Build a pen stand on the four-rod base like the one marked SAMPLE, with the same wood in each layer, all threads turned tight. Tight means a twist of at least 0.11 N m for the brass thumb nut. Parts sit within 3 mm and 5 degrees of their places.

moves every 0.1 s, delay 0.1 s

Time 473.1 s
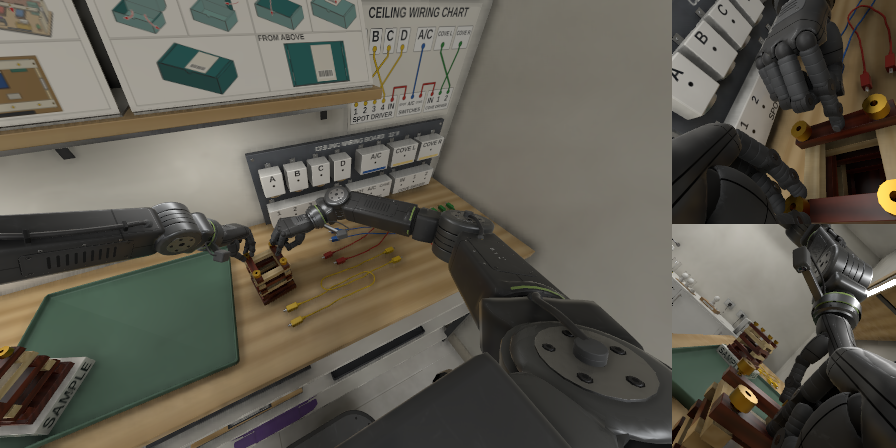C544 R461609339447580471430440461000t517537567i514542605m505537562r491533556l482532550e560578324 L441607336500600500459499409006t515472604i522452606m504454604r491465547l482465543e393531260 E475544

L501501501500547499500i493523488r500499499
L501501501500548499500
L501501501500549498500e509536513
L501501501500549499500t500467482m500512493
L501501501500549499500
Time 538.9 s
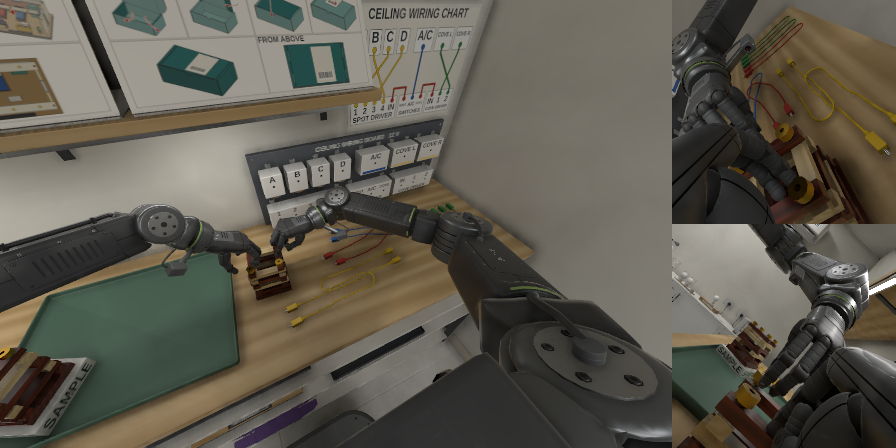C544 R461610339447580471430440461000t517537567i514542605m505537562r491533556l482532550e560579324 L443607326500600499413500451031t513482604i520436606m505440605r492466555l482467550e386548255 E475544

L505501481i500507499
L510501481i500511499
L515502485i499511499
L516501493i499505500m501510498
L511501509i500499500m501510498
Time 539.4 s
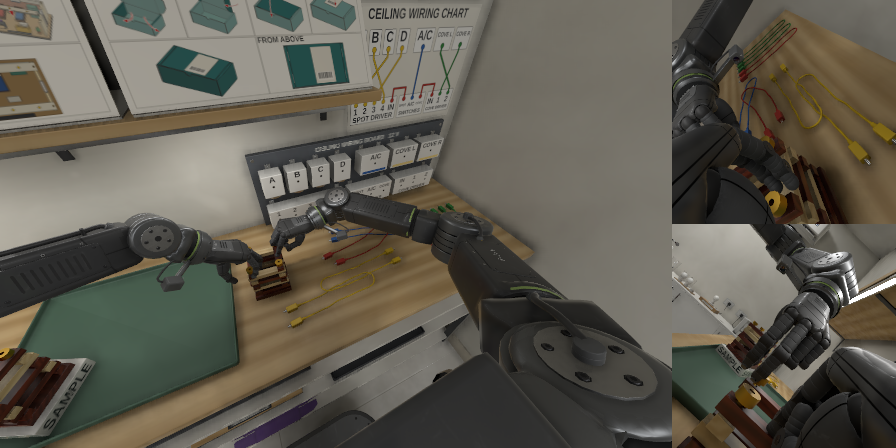C544 R461610339447580471430440461000t517537567i514542605m505537562r491533556l482532550e560579324 L446607319500600500413500451030t513482604i520442605m505436606r492466555l482467550e384546251 E475544

L504501521m500504499
L500501521i500497500m500499500
hold
hold
hold
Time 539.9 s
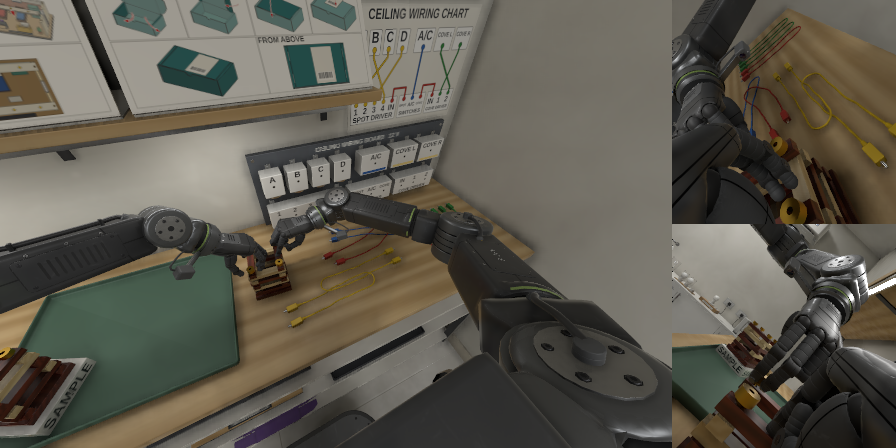C544 R461610339447580471430440461000t517537567i514542605m505537562r491533556l482532550e560579324 L447607325500600499413500451029t513482604i520440605m505440605r492466555l482467550e387547255 E475544

hold
L496500506
L491500510
L485501505
L483501497
L490501489e491497487
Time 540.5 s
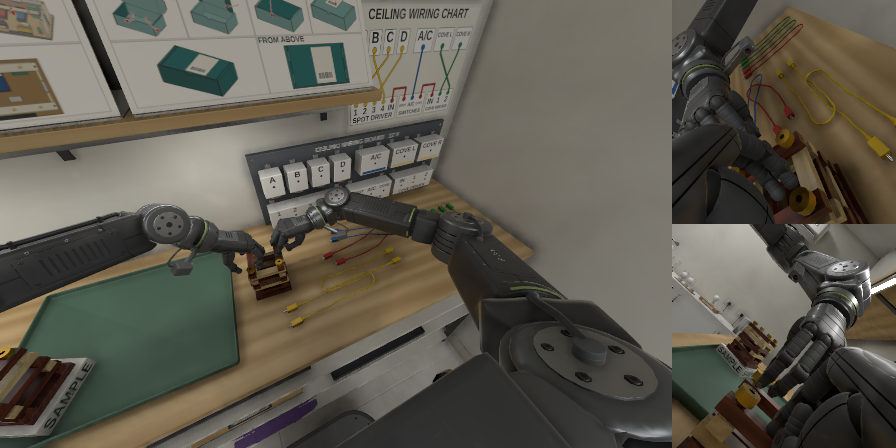C544 R461610339447580471430440461000t517537567i514542605m505537562r491533556l482532550e560579324 L445607327500600499413500451029t513482604i520440605m505440605r492466555l482467550e387548256 E475544

L499501484
L506501481i500507499
L510501481i501511499
L514502485i500512499m501504500
L516502493i500505500m501509499
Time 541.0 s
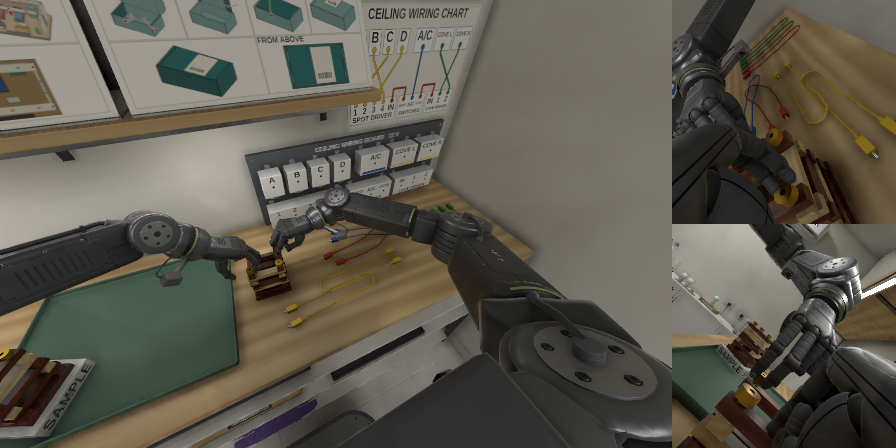C544 R461610339447580471430440461000t517537567i514542605m505537562r491533556l482532550e560579323 L444607321500600500413500450034t513482604i520438605m504432606r492466555l482467550e384547251 E475544

L514501509i500499500m501510498
L509500522m501505499
L498500526i500497500m501500500
L487501522e506503508
L481501510m500498500
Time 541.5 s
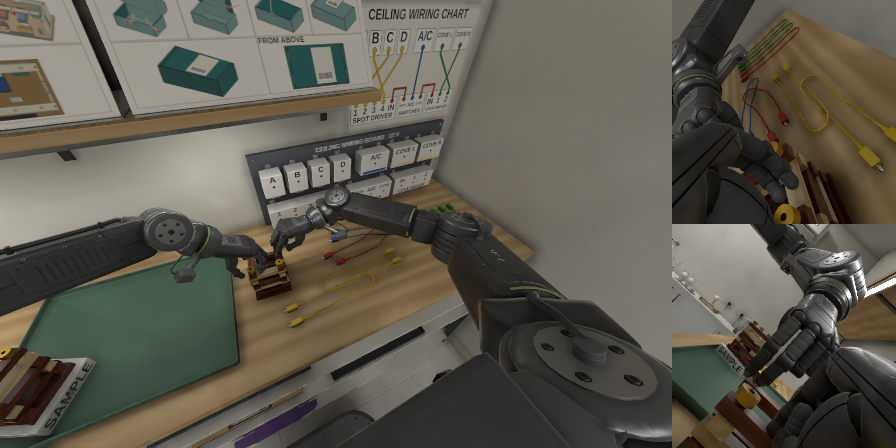C544 R461610339447580471430440461000t517537567i514542605m505537562r491533556l482532550e560579324 L448607324500600499413500451028t513482604i520441605m506442605r492466555l482467550e387548255 E475544

L480500498
L489500488
L499500483
L506501481i500507499
L510501481i500511499
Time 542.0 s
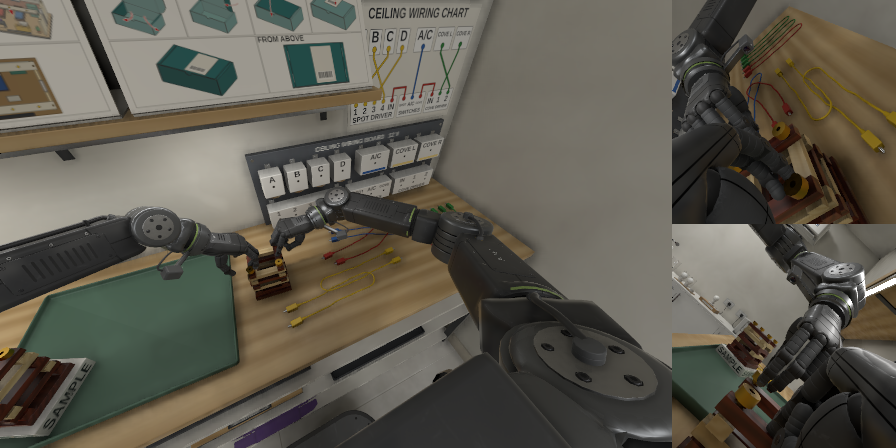C544 R461610339447580471430440461000t517537567i514542605m505537562r491533556l482532550e560579324 L442607324500600500413500451033t513482604i520432606m506440605r492466555l482467550e385547252 E475544

L514502485i499511499m501504500
L516502493i499504500m501509499
L514501509i500499500m500510498
L509501522m500504499
L498501526m500499500
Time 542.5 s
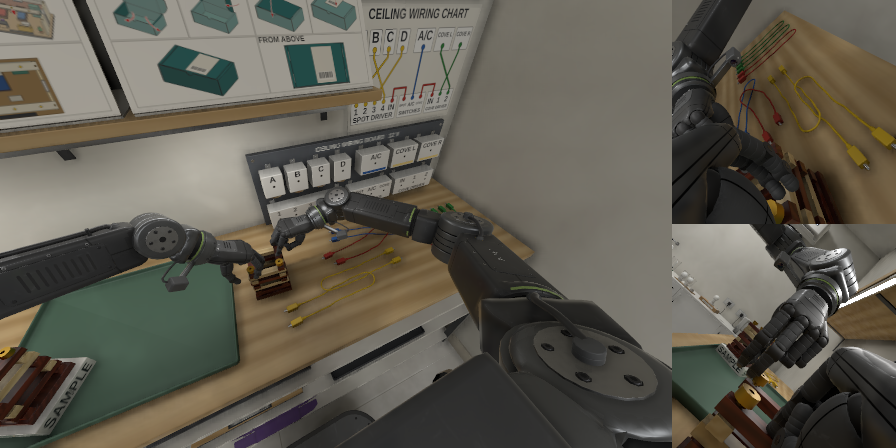C544 R461610339447580471430440461000t517537567i514542605m505537562r491533556l482532550e560579324 L447607320500600499413500451028t513482604i520442605m505440605r492466555l482467550e385546253 E475544

L487501522e505505507
L480500509e498500497
L480500497e492498489
Ri506472483 L489501488
L499501484i500502500
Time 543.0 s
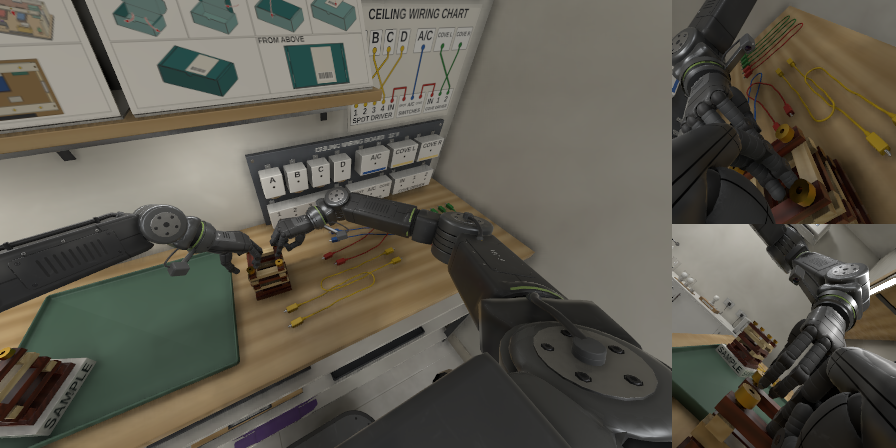C544 R461610339447580471430440461000t517537567i514542605m505537562r491533556l482532550e560579324 L443607326500600499413500451030t513482604i520438605m505440605r492466555l482467550e386548255 E475544

L506501481i500507500
L509501481i499511499
L514502485i499511499m501505499
L517502494i499504499m501510498
L515501509i500499500m501511498
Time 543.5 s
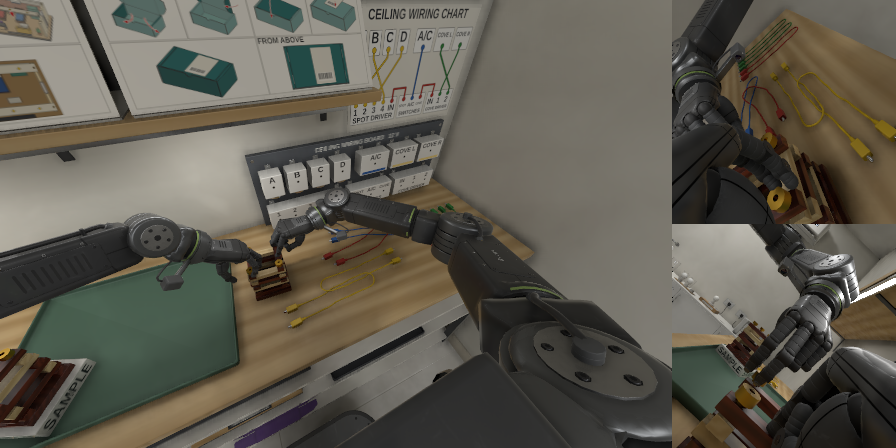C544 R461610339447580471430440461000t517537567i514542605m505537562r491533556l482532550e560579324 L445607320500600500413500451032t513482604i520442605m505432606r492466555l482467550e384547251 E475544

L509500522m500505499
L498500526m500500501
L487501521i500499500m500498500
L480501509m500498500
L480501497e493500490
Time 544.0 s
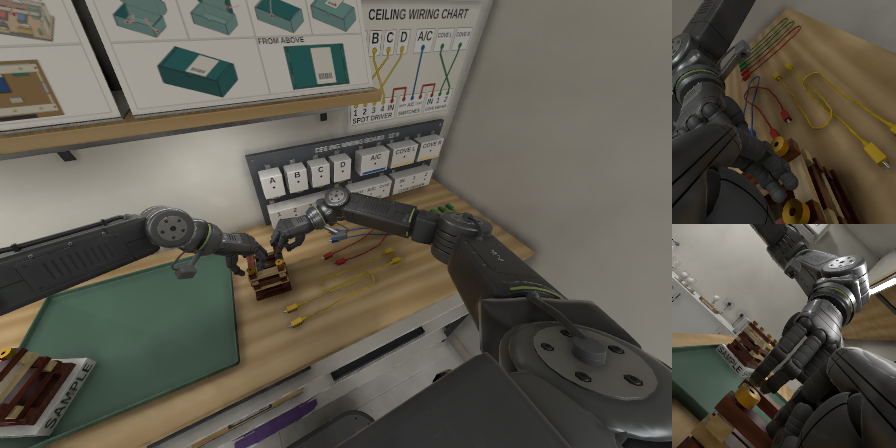C544 R461610339447580471430440461000t517537567i514542605m505537562r491533556l482532550e560579324 L447607326500600499413500451028t513482604i520441605m505441605r492466555l482467550e387549256 E475544

L489501489
L499500484i500502500
L506501481i500507500
L509501480i500510499
L514502485i500511499
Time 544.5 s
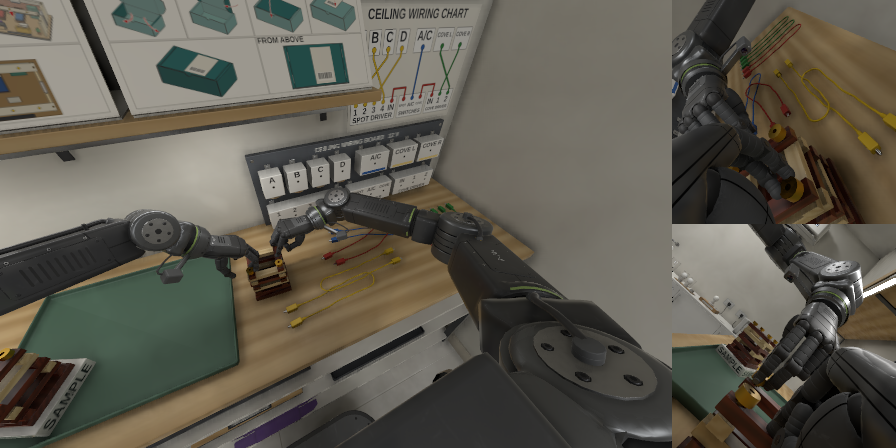C544 R461610339447580471430440461000t517537567i514542605m505537562r491533556l482532550e560579323 L443607323500600500413500450034t513482604i520433606m504437605r492466555l482467550e384548252 E475544

L516501493m501509499
L514501509i500499500m501510498
L509501522m500505499
R502515500 L498501526m500501500e511502515
L487501522m500498501
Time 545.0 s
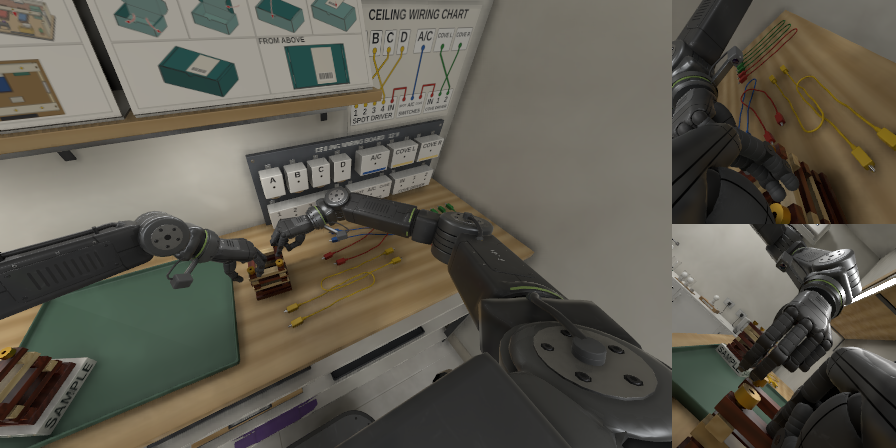C544 R461610339447580471430440461000t517537567i514542605m505537562r491533556l482532550e560579324 L448607322500600499413500451028t513482604i520441605m506442604r492466555l482467550e386548254 E475544

L481500510
R501515500 L480500497
L489500488
L499500484
L506501481i500507500
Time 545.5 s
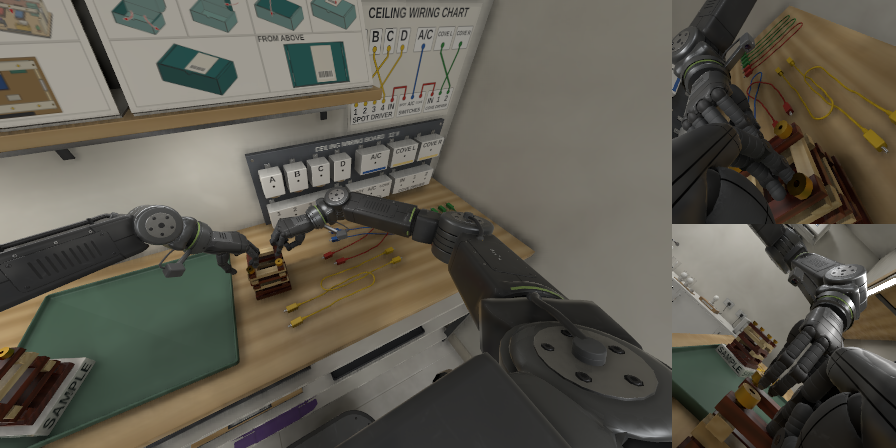C544 R461610339447580471430440461000t517537567i514542605m505537562r491533556l482532550e560579324 L442607325500600500413500451032t513482604i520434606m506440605r492466555l482467550e385548254 E475544

L510501481i500511499
L514502485i500511499m501504499
L516502493i500505499m501509498
L511501509i500499500m500510497
L504501521m500504499e511500516
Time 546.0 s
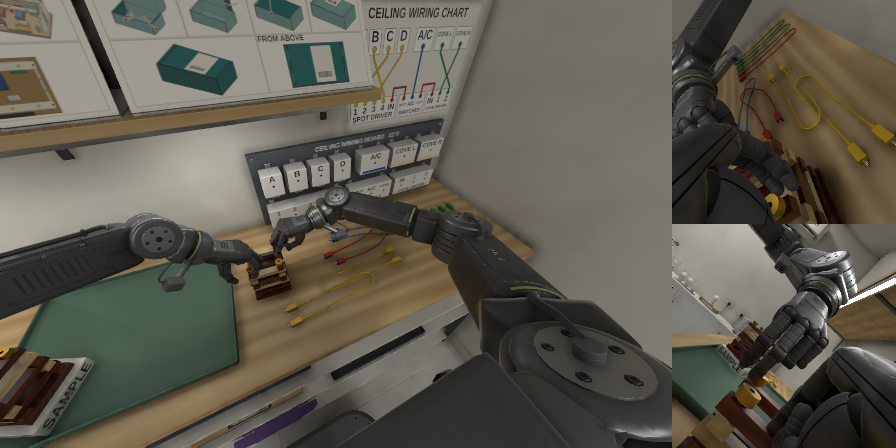C544 R461610339447580471430440461000t517537567i514542605m505537562r491533556l482532550e560579324 L446607319500600500413500451029t513482604i520443605m505438606r492466555l482467550e384547252 E475544

L500501521m500500501e509502513
Li500499500m500498501e505501507
hold
hold
hold
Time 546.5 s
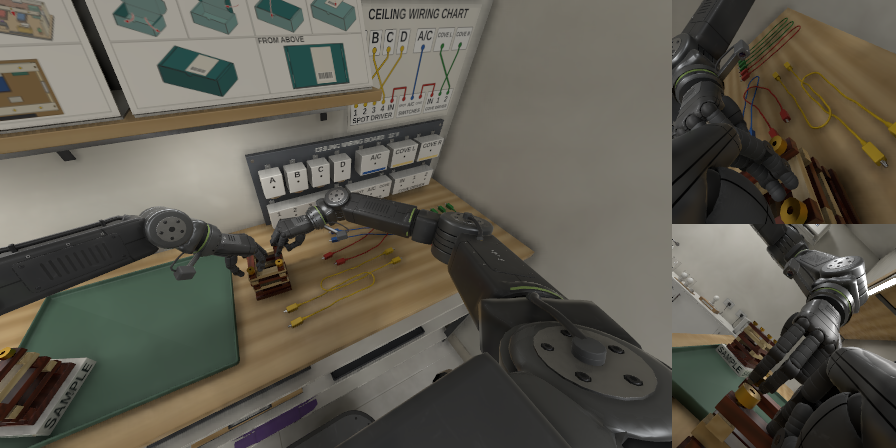C544 R461610339447580471430440461000t517537567i514542605m505537562r491533556l482532550e560579324 L447608325500600499413500451029t513482604i520441605m505440605r492466555l482467550e387548256 E475544

L495500506
L490500510
L485500505
L483500497
L490501489
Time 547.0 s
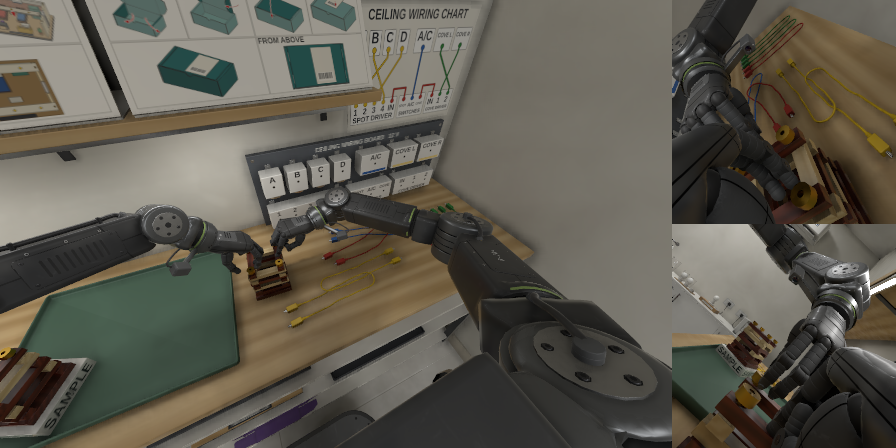C544 R461610339447580471430440461000t517537567i514542605m505537562r491533556l482532550e560579324 L444607327500600499413500451029t513482604i520440605m505440605r492466555l482467550e387549256 E475544

L499501484i500502500
L506502481500500500500i500507500
L510502480i500511499e495494492
L514502485i499511499e499493498
L516501493m501509498
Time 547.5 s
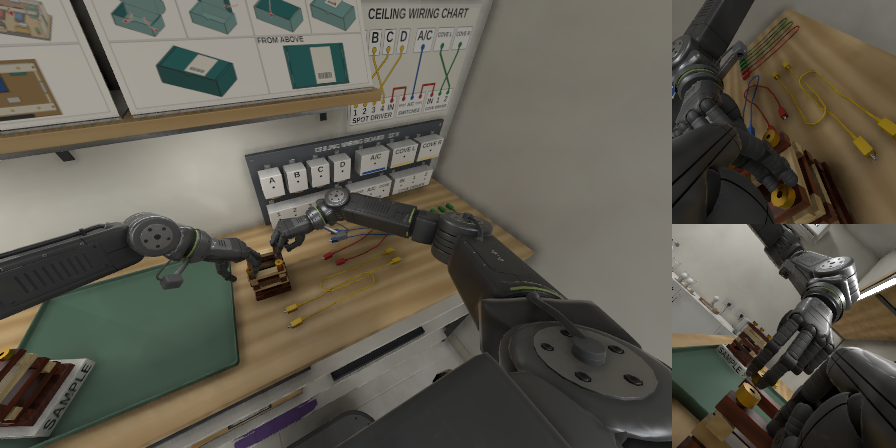C544 R461610339447580471430440461000t517537567i514543605m505537562r491533556l482532550e560579323 L444607320500600500413500450033t513482604i520440605m504432607r492466555l482467550e384548251 E475544

L514501509i500499500m501510498
L509501522
L498501526m501500500
L487501522
L480500510i500499500
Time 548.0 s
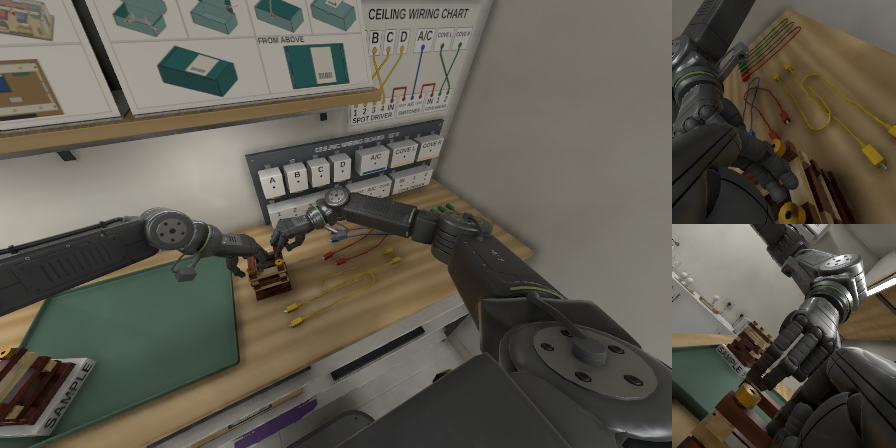C544 R461610339447580471430440461000t517537567i514542605m505537562r491533556l482532550e560579324 L447608325500600499413500451028t513482604i520441605m506441605r492466555l482467550e387548255 E475544

L480500498m499499500
L488501488
L499501483
L506501481i500507499e493492489
L510501480i500511499
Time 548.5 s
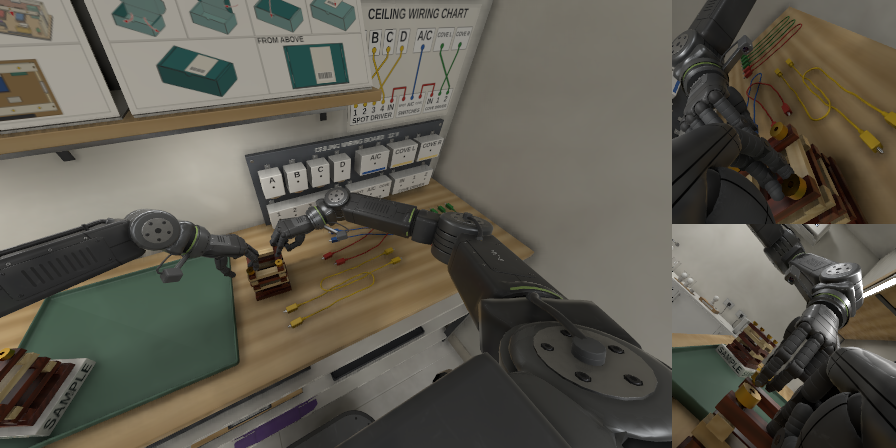C544 R461610339447580471430440461000t517537567i514543605m505537562r491533556l482532550e560579324 L442607323500600500413501450034t513482604i520431606m505439605r492466555l482467550e384549252 E475544

L514502485i500512499m501503500
L517502493m502509499
L514501509i500500501m502511498
L509501522i500497501m501506499
L498501526m501500500
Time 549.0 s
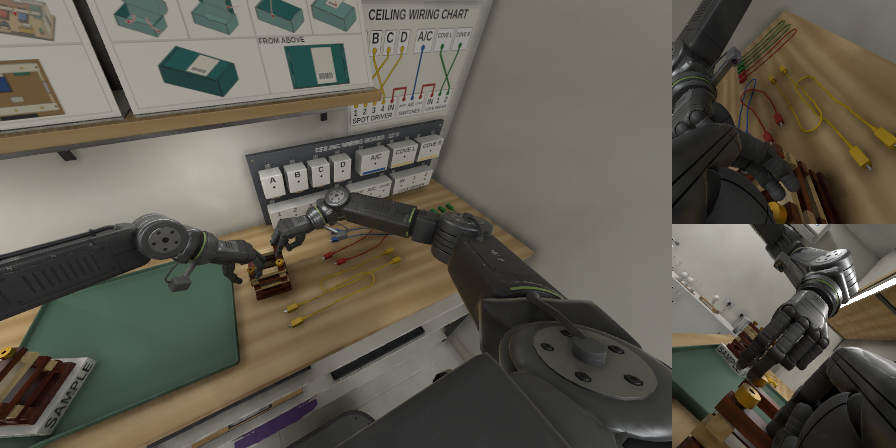C544 R461610339447580471430440461000t517537567i514542605m505537562r491533556l482532550e560579324 L448608321500600500413500451027t513482604i520442605m505441605r492466555l482467550e385547253 E475544

L487501522m500498501
L480500510
L480500498
L488500488
L499501483i500502499e492494488
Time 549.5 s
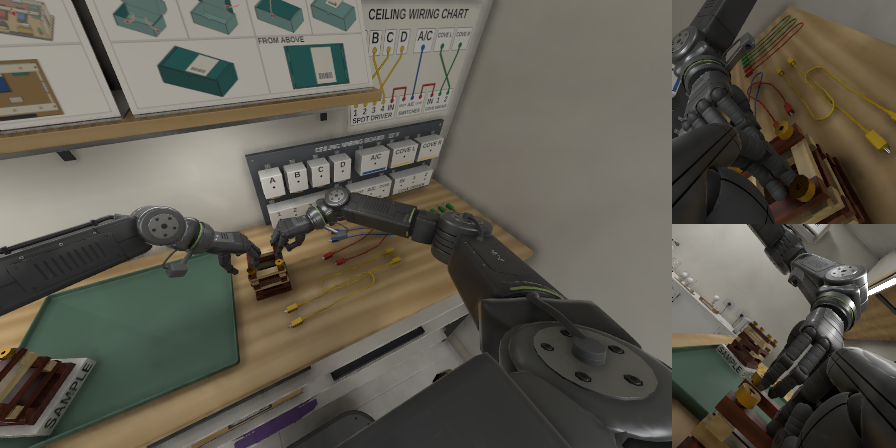C544 R461610339447580471430440461000t517537567i514542605m505537562r491533556l482532550e560579324 L442608326500600500413500451031t513482604i520436606m506440606r492466555l482467550e386550255 E475544

L506501481i500507499
L510501480i500511498
L514502485i499512498m501503499
L516502493i499506499m501509498
L514501509i500500501m500510497
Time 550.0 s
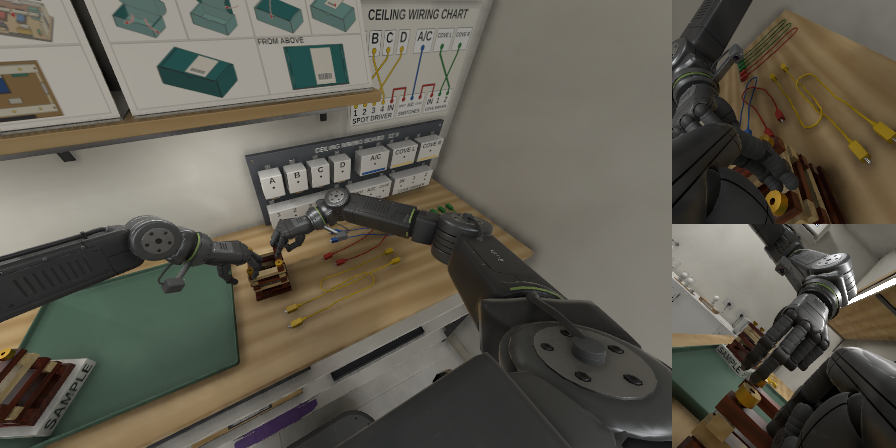C544 R461610339447580471430440461000t517537567i514542605m505537562r491533556l482532550e560579324 L445608319500600500413500451031t513482604i520443604m505435606r492466555l482467550e383548251 E475544

L509500522i500497501
L498500526m500501500
L487501522m500498501
L481501510
L480501498
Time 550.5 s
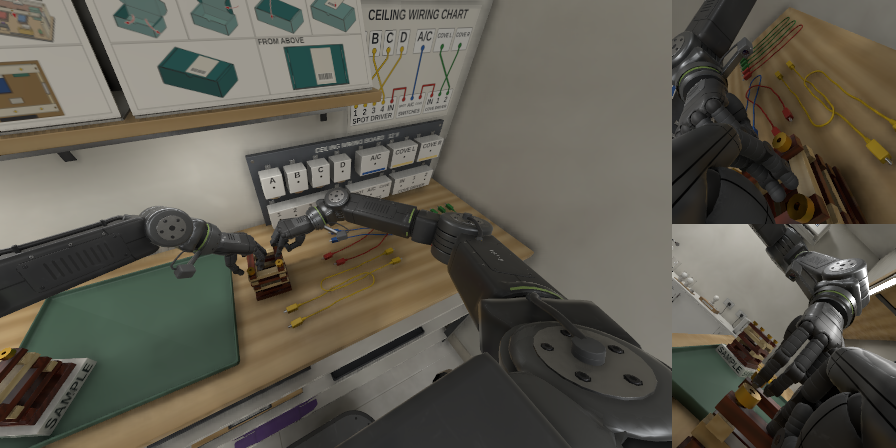C544 R461610339447580471430440461000t517537567i514542605m505537562r491533556l482532550e560579324 L446608327500600499413500451028t513482604i520440605m505441605r492466555l482467550e387549256 E475544

Re499504499 L488500489e491496487
L499500483
L506501480i500507499
L510501480i500511499
L514502485i500512498
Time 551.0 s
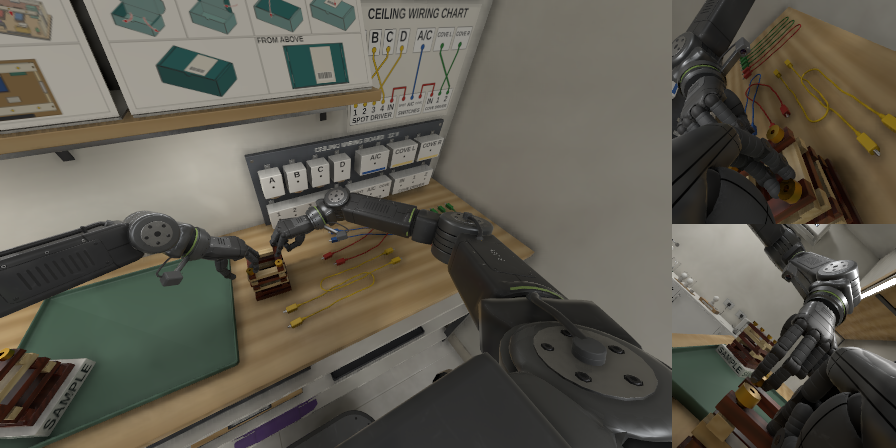C544 R461610339447580471430440461000t517537567i514543605m505537562r491533556l482532550e560579323 L443607322500600500413500450035t513482604i520435606m504434606r492466555l482467550e384548251 E475544

L517502493i500506499m501509498
L514501508i500499500m501511498
L509501522i500497501m501506499
L498501526m501500500
L487501522
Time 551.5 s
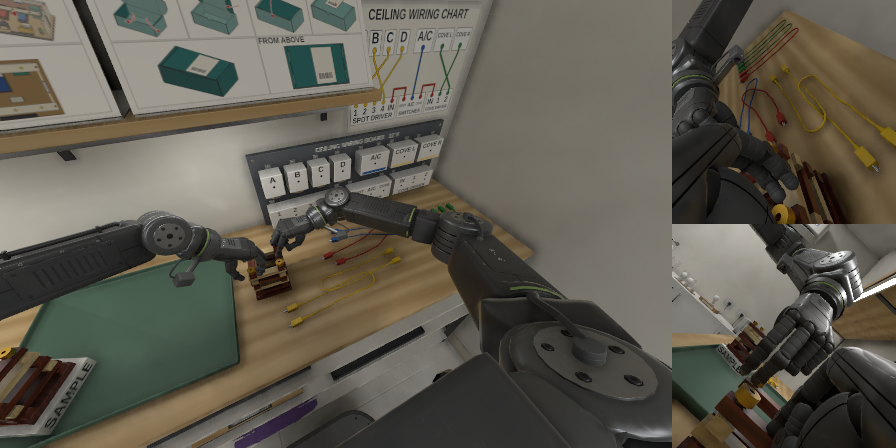C544 R461610339447580471430440461000t517537567i514542605m505537562r491533556l482532550e560579324 L448608323500600500413500451028t513482604i520441605m505442605r492466555l482467550e386548254 E475544

L480500510e497503497
L479501498e491500489
L488500489e491497487
L499501484e492495488
L506501481i500507499
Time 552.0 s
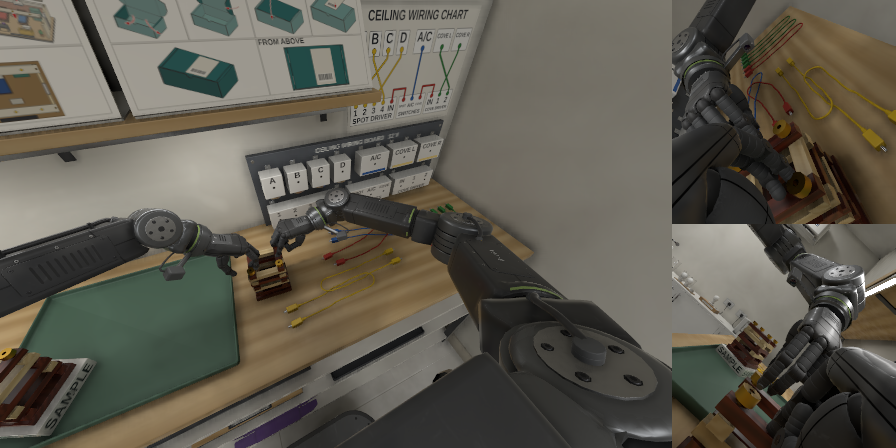C544 R461611339447580471430440461000t517537567i514542605m505537562r491533556l482532550e560579324 L442608325500600500413501451033t513482604i520432606m506440605r492466555l482467550e385550253 E475544

L510501479i500511499
L515501483i500513498
L518501491i499513498m501501500
Ri506470483 L514501506i499513498m501502500
L508501518i499512498m502500500
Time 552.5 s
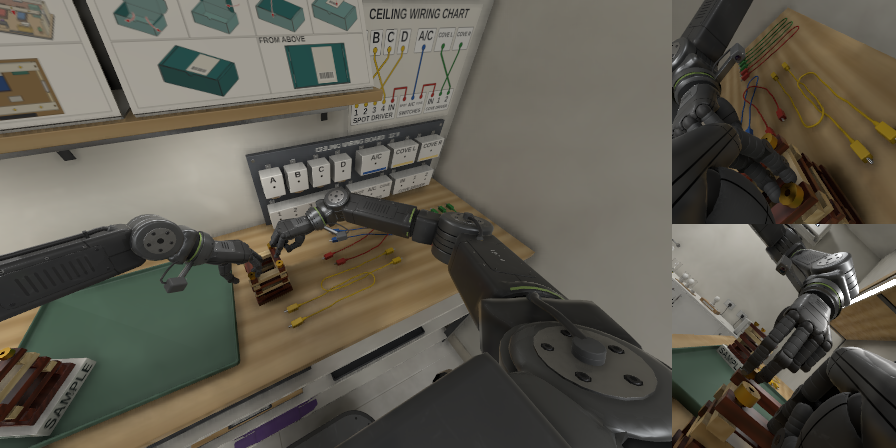C544 R461610338447580471430440461000t517537567i514545606m505537562r491533556l482532550e561579324 L446608320500600500413500450030t513482604i520438605m503441605r492466555l482467550e384547251 E475544

L501501519m502500500
Ri507470483 L499501514i500504499m501500500
R501515502 Li500501500
Li500497501
Li500494501
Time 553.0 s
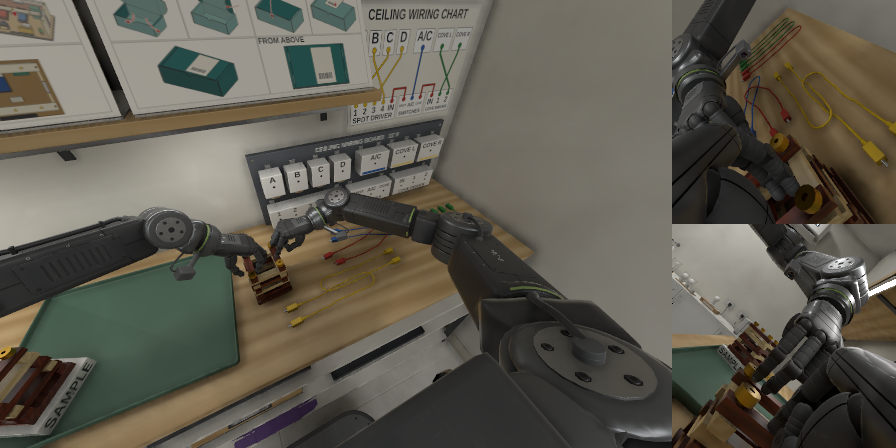C544 R461610339447580471430440461000t517537567i514544606m505537562r491533556l482532550e560579324 L447608325500600500413500451025t513482604i519447604m506440605r492466555l482467550e387549256 E475544

Li500494501
hold
hold
L500501503
hold
hold
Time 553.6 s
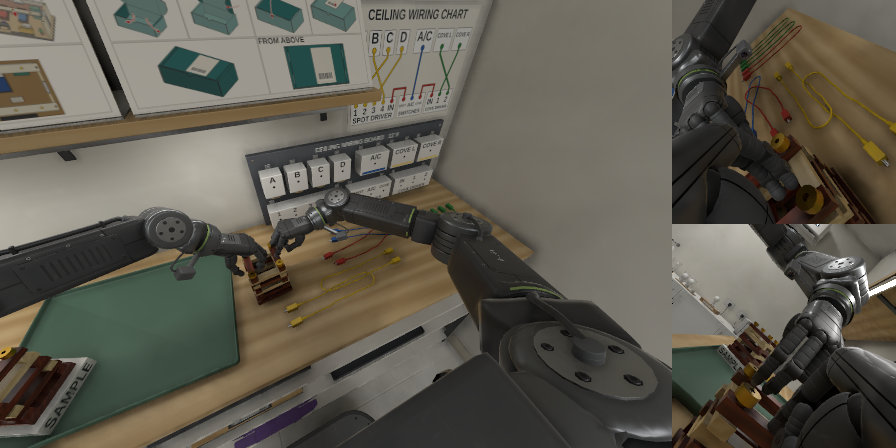C544 R461610339447580471430440461000t517537567i514544606m505537562r491533556l482532550e560579324 L447608325500600500413500451029t513482604i519441605m506440605r492466555l482467550e387549256 E475544

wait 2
L498501500
L496501498
L490501495
L487501491
L491501487e492496488
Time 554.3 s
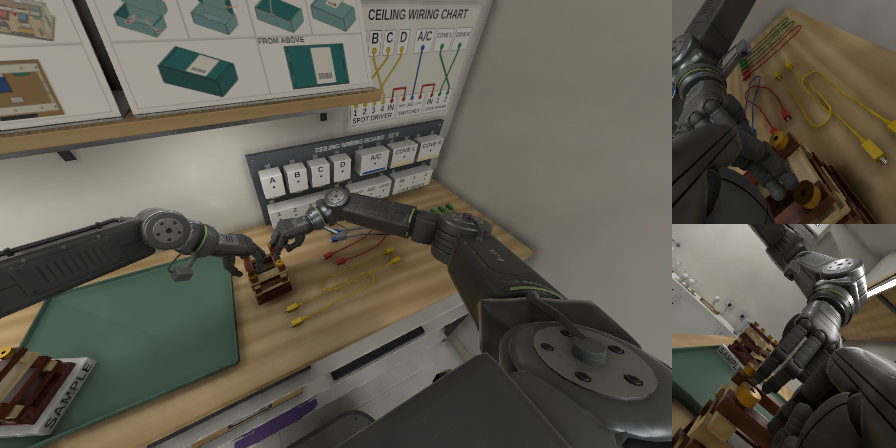C544 R461610339447580471430440461000t517537567i514544606m505537562r491533556l482532550e560579324 L445608324500600500413500451029t513482604i519441605m506440605r492466555l482467550e386549255 E475544

L499501484
Ri507470483 L507501481
L511502480i501510499
L515502485i501512499m501500500
Ri507468482 L519501492i501514498m501500500
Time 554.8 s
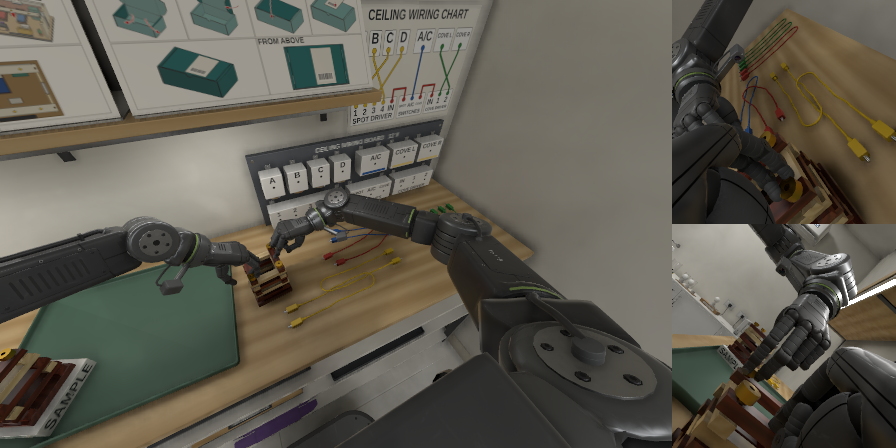C544 R461611338447580470431440461000t517537567i513546606m505537562r491533556l482532550e560579323 L445608319500600501414500450033t513482604i519432606m503440605r492466555l482467550e383548249 E475544

L518501505i501514498m502499500
L512501518i500513498m502497501
L501501523i499510498m502494502
L488501522i499505499
R501515501 L480501511i499502500m501500500
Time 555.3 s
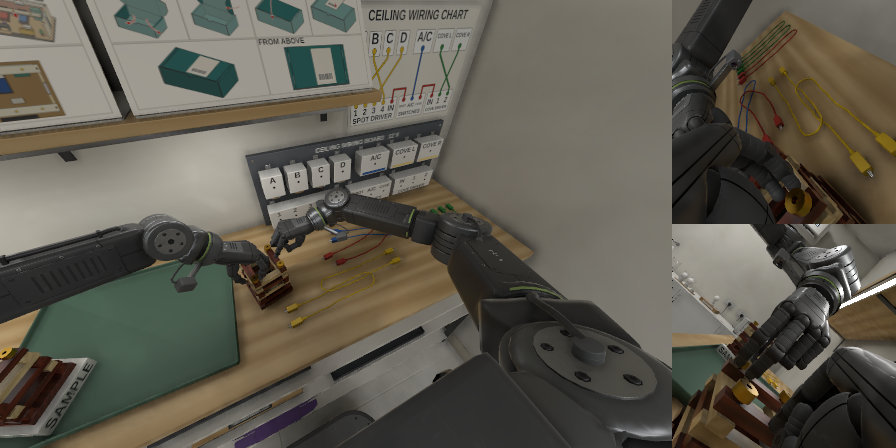C544 R461611339447580471430440461000t517537567i513546606m505537562r491533556l482532550e560579324 L449608321500600500413500451026t513482604i521446604m505440605r492466555l482467550e385548254 E475544

Re499504499 L480501498i500496501m500501499e493499489
L488500489i500493501
L499500484i500493501
L507500482
L511501482
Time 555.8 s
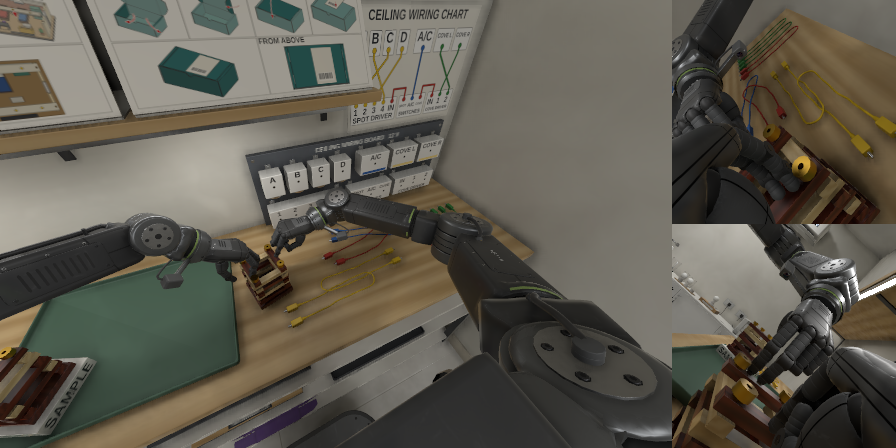C544 R461611339447580471430440461000t517537567i513546606m505537562r491533556l482532550e560579324 L443608321500600500413500451028t513482604i520442605m505440605r492466555l482467550e384548251 E475544

L517501486
Ri507467482 L521501493i502499500
L519501507i503499500
L513502519i504497501
Ri507470484 L501503524i504494502
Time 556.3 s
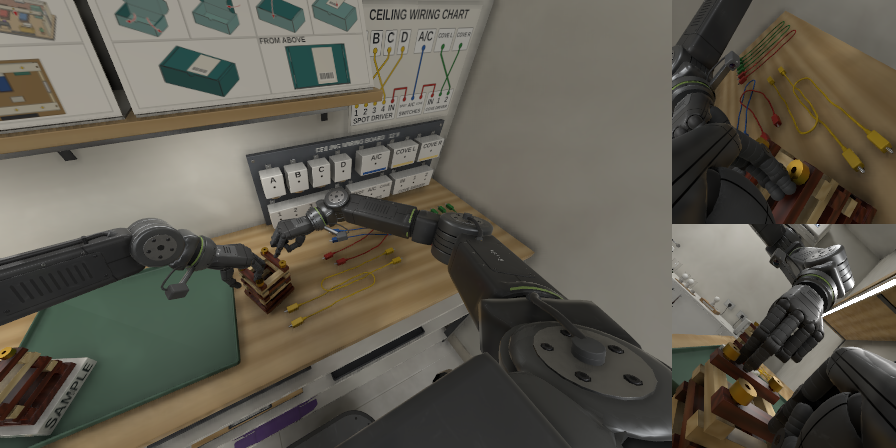C544 R461611339447580471430440461000t517537567i514546606m505537562r491533556l482532550e560579324 L448607318500600500414501450027t513482604i517445604m505440605r492466555l482467550e384547251 E475544

Ri507470483 L490504522i504489503
L482503511i504490502
L480502499i500498500e493500489
L488501488i498502499
R500515498 L498500483i497506499
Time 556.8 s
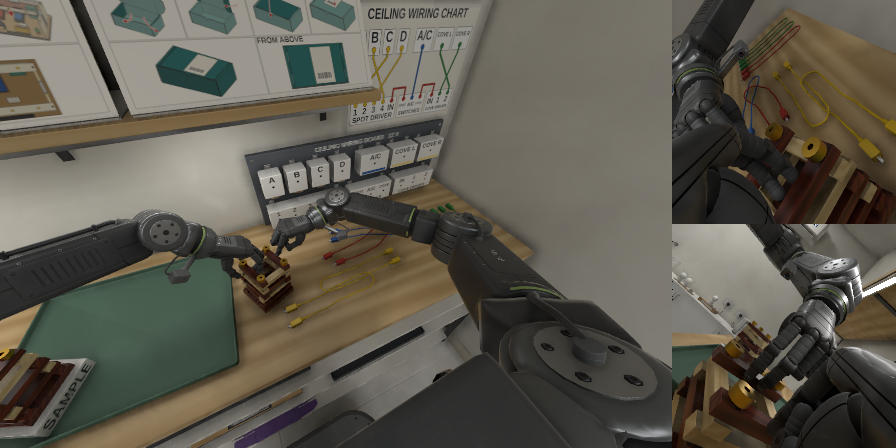C544 R461610339447580471430439461000t517537567i514544606m505537562r491533556l482532550e560579323 L445608323500600500413500451032t513482604i523434606m505440605r492466555l482467550e385549253 E475544

Ri507470483 L506500481i498509499m500501500
R502514501i507470484 L510501482i499508499
L515501488i500507499
R502515501 L517502497
L514501510
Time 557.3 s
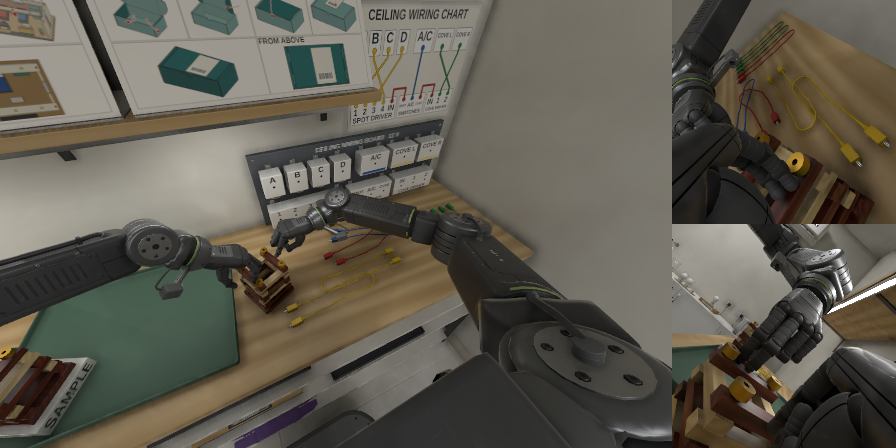C544 R461611339447580471430439461000t517537567i514545606m505537562r491533556l482532550e560579324 L446608317500600500413500450028t513482604i518443605m505440605r492466555l482467550e383548249 E475544

L508501518i502496501
L504501518i502492502
Li502491502
Li502492502
Li501497500
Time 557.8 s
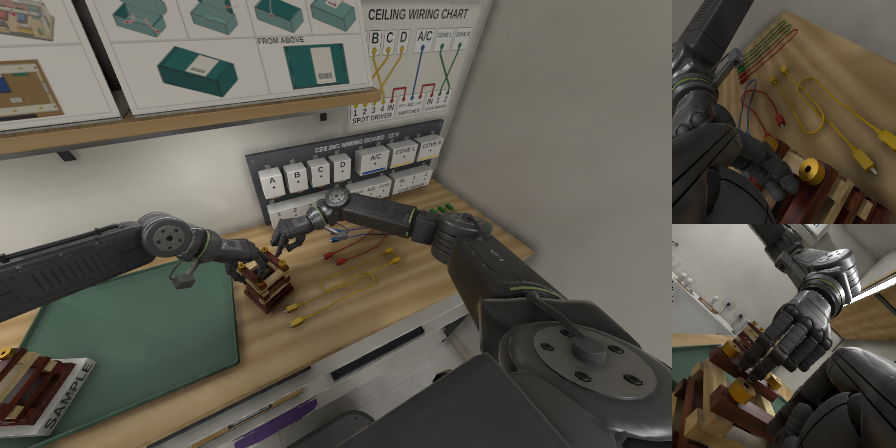C544 R461611339447580471430439461000t517537567i514544606m505537562r491533556l482532550e560579324 L448608322500600499413500451028t513482604i520442605m505440605r492466555l482467550e385549254 E475544

hold
Li499501500
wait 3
L499500500
hold
hold
